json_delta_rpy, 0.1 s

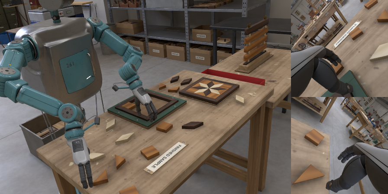R 617 -444 64, 0 0 -100, 76 -65 0, 69, tips 15 5 124, 21 89 125, 4 89 125. L 568 -27 64, 0 0 -100, -98 21 0, 69, tips 15 -5 124, 21 -89 125, 4 -89 125. Base. Camera 1250 -877 687, -56 71 -43, 81 57 -12

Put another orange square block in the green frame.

{"base": {"forward": 19.0, "left": -16.1, "turn_left": 2.1}}
